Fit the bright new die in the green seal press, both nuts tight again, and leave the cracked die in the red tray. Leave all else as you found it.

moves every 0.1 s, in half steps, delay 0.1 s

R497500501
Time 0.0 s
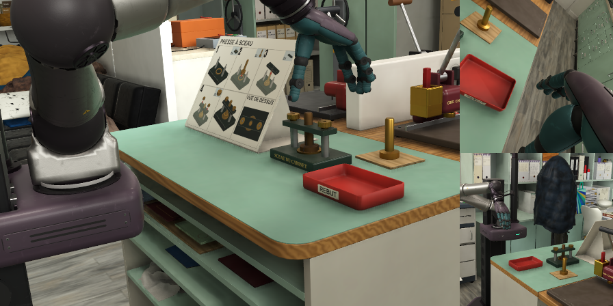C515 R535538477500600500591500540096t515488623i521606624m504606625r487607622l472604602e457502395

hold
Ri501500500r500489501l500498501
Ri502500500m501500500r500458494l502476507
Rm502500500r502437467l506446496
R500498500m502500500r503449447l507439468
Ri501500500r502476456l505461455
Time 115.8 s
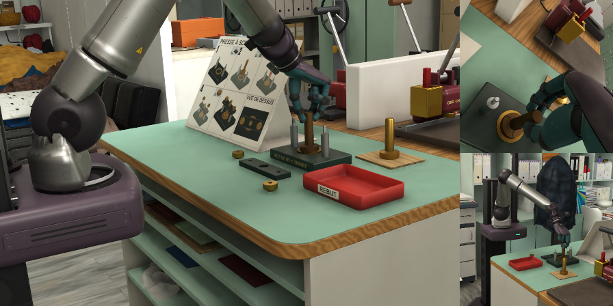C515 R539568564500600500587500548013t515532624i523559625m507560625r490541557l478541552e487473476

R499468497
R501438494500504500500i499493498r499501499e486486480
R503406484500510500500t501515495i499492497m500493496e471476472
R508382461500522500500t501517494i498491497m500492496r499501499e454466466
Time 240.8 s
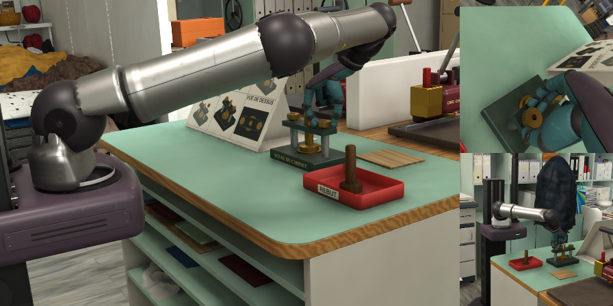C515 R546568552501600500419500559027t515525625i524566626m506567626r490540566l479539560e517519469

R499500497500566500500t500506499i499497499m500497499
R499500497500604500500t502518495i498493497m500493497r500501498l500501498e475452396
R500498496500634500500t503528491i498489496m499490495r500500497l501500497
R497498496503648499500t504530489i498486495m499488494r500500497l501500497
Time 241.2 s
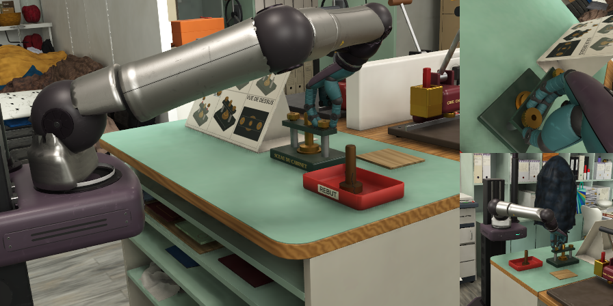C515 R546569552501600499438501578024t514526625i524564626m507564626r490540566l479539559e515515461

R496498498503652499500t504528490m499487494r500500497l501501497
R494498499503650499500t505527491m500488495r500500497l501501497
R494500499503640499500r500500497
R495500497503630499500t507528490r500500497l500500498e368330614
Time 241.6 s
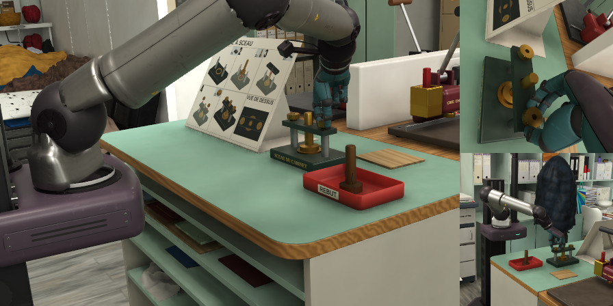C515 R546569552500600498510502599021t512528624i525564625m506564625r490540562l479540555e504495451

R496500498504620497500
R496498498504614497500t509528490i497487496r500501497l500500498
R497498496502610496500e375422659
R499496497501610498500
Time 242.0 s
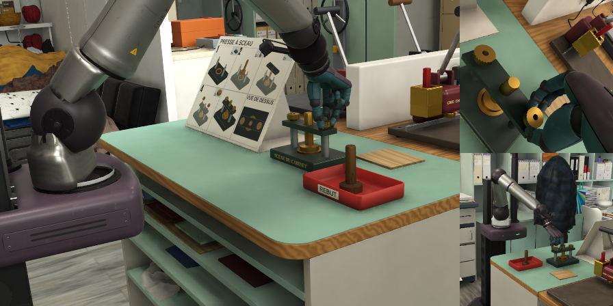C515 R546569552499600498569502572021t512528624i525563625m506565625r490540559l479540553e485471470

R499496497501594498500r499501499l500501499
R499496497502564496500
hold
Rr500501499l500501499
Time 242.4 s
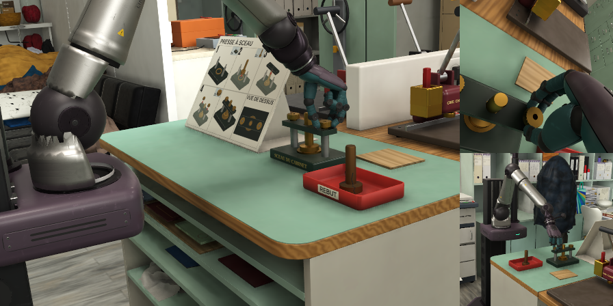C515 R546569552499600500595501530021t514528624i524564625m506565625r490541557l479541552e472465488

R498496499
hold
hold
R498496499499540502500
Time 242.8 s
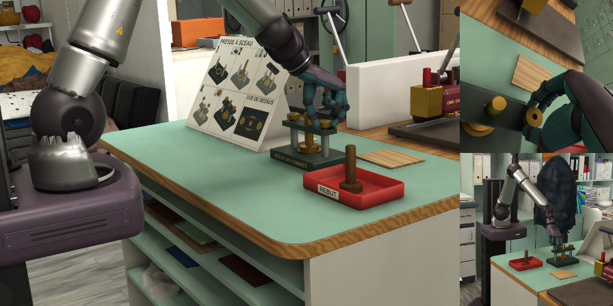C515 R546569552500600500597500524022t515528624i524564625m506565625r490542556l478542551e470465490

R498496499499580502500
R498496499500608500500
R498496499499612497500
R498496499499584497500
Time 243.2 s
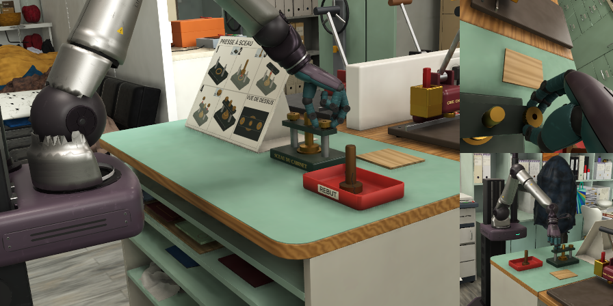C515 R546569552499600500600501495022t515528624i524564625m506565625r490542556l478542551e469467497

hold
hold
hold
hold
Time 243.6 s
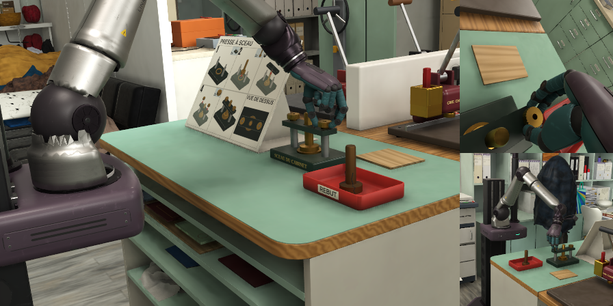C515 R546569552500600500592500461022t515528624i524564625m506565625r490542556l478542551e469470504

hold
R498496499500520500500
R498496499500538500500
R498496499500552500500e516528530
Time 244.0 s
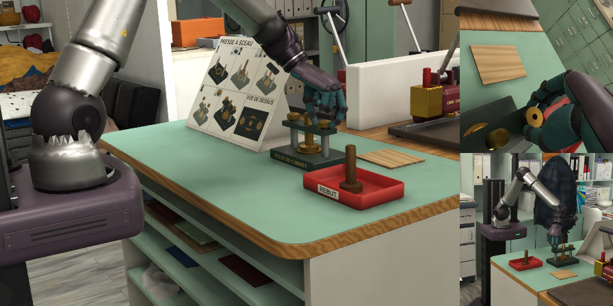C515 R546569552500600500591500459022t515528624i524564625m506565625r490542556l478542551e469470505

R498496499500552500500
R499496497500540500500
hold
hold
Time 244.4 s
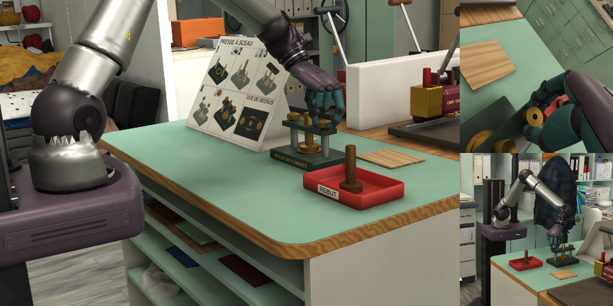C515 R546569552500600500578500437021t514528624i524564625m506565625r490542556l478542551e471474509

hold
hold
hold
hold
Rt507527491i497486495m499486494r500501500
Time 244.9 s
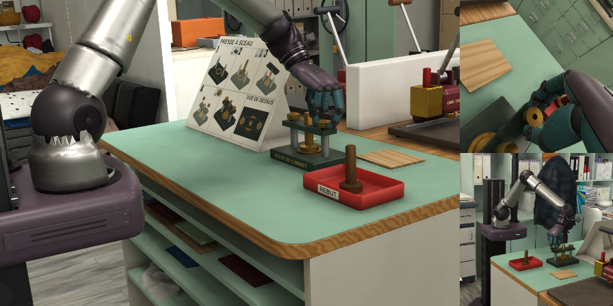C515 R546569552500600499575500434021t514528624i524564625m506565625r490542556l478542551e471475510

R497494496
R498494495
hold
hold
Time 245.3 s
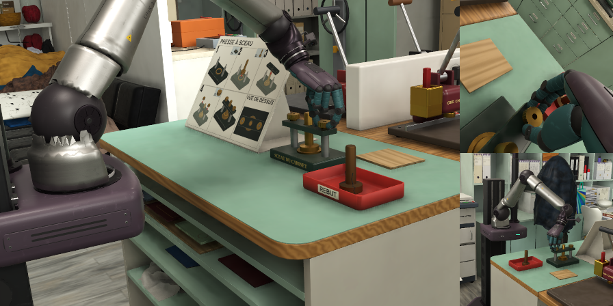C515 R546569552499600499575500434021t516528624i523565625m506565625r490543556l478542551e471475510

R499494497500520500500t504526490i498485495
R499494497500538500500
R499494497500552500500
R499494497500554500500
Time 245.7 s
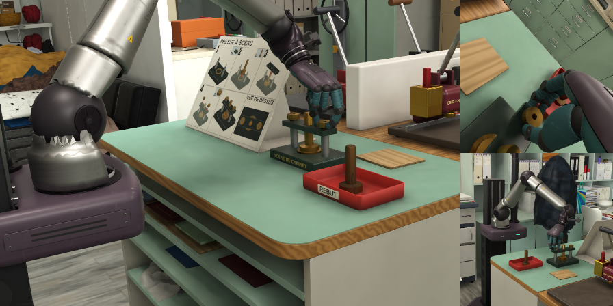C515 R546569552499600500567500426021t515528624i524564625m506564625r490543556l478542551e472476511

R497494496500540500500
hold
hold
hold
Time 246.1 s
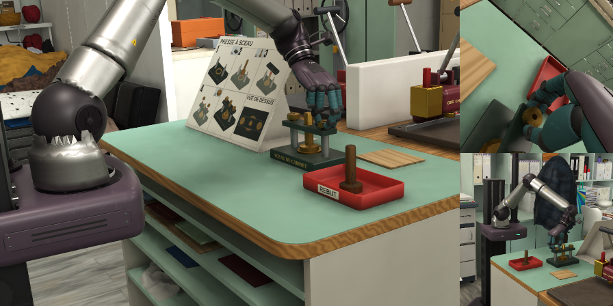C515 R546569552499600500551500414021t514528624i524564625m506564625r490543556l478542551e474480515

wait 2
Rt503514496i498493498m500493497
Rt500499500i500499500m500499500
Rt500498500i500502500m500502500
Rt500496500i500504500m500504500
R499498497t500491500i500510500m500511500r500499502l500499501
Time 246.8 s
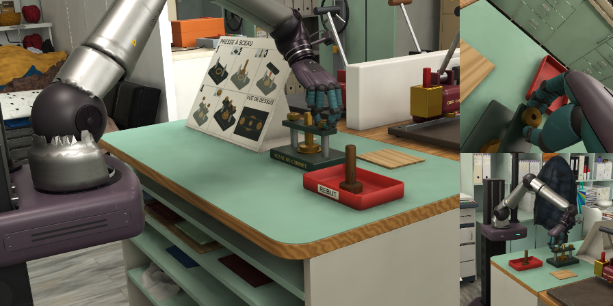C515 R546568552499600500550500414025t514526625i525565626m506565626r490543556l478542551e474480515

Rt501479500i500524499m500521500r500500504l501497503
Rt501479500i499522500m500521500r500499504l501498505
Rt501486499i499514499
Ri499504500r500497504l500500502
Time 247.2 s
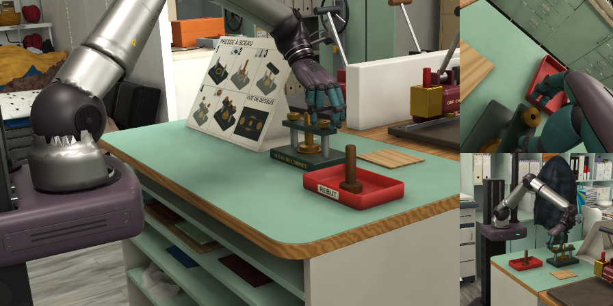C515 R546568552499600500550500414062t515509625i524587626m506585626r490542560l479539554e474480515

Rt500495500r500498504l500500502
Rr500499505
Rt500494500r500500502l500500502
R497498501r500500502l500500502
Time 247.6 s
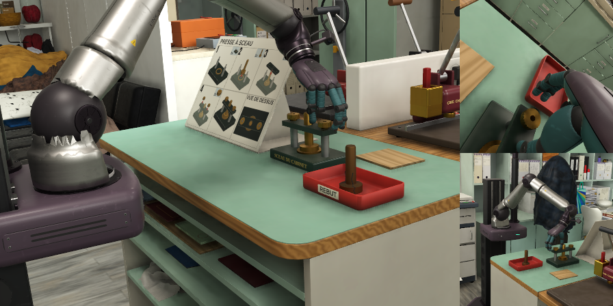C515 R546568551499600500550500414070t515506625i524591626m506590626r490540564l479539557e474480515

R497496501t501494499
R497480501l501500502
R496454500t501493499
R489424495503484499500t501493499
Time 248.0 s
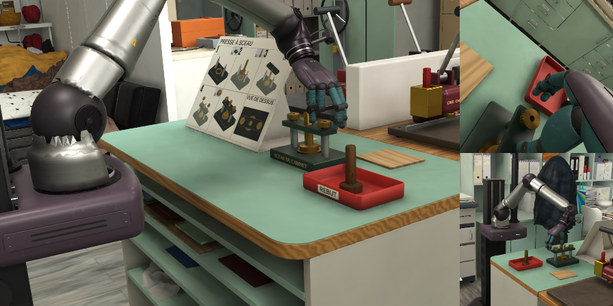C515 R546567551499600499550500414071t515505625i524591626m506590626r490540566l479539559e474480515

R479396488503458499500t501493499
R467390477500430500500
R458400468500410500500t500502500
R455424465500406500500t499504501
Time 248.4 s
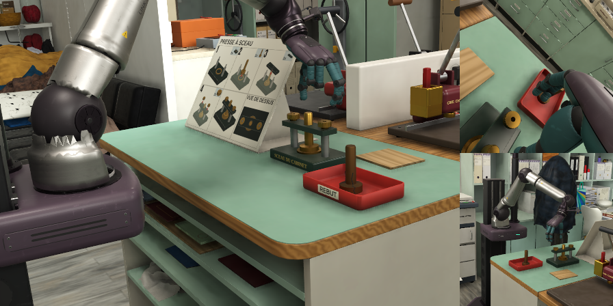C515 R543553550499600500568501427078t516498624i524591626m506590626r490540566l479539560e468472508

R460452469500416500500t499504501
R469474476500436500500
R480488486t500502500
Rt500501500
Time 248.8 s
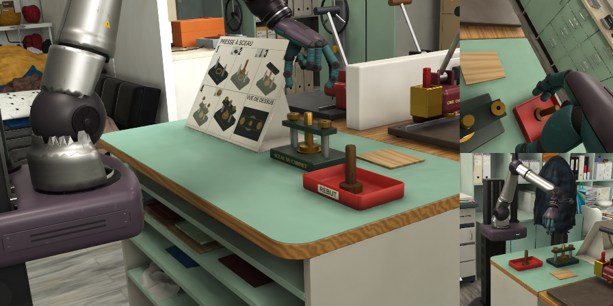C515 R538545546499600500592501462073t515502625i524591626m506590626r490540566l479539560e457461493

hold
hold
hold
hold
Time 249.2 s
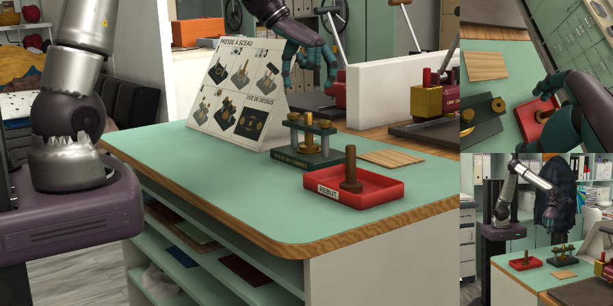C515 R537545545499600500594501466072t515503624i524591626m506590626r490540566l479539560e455460491

hold
hold
hold
hold
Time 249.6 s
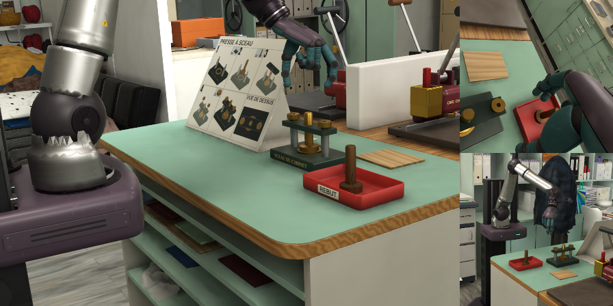C515 R537545545499600500594501466072t515503624i524591626m506590626r490540566l479539560e455460491

hold
hold
hold
hold
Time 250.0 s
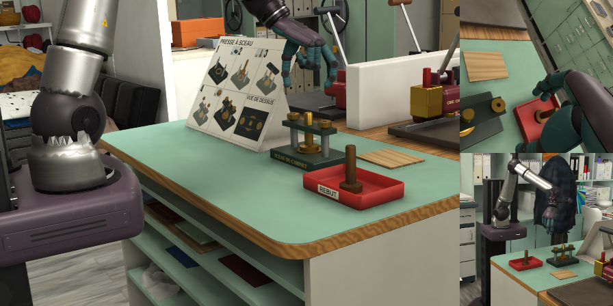C515 R537545545499600500594501466072t515503624i524591626m506590626r490540566l479539560e455460491

done
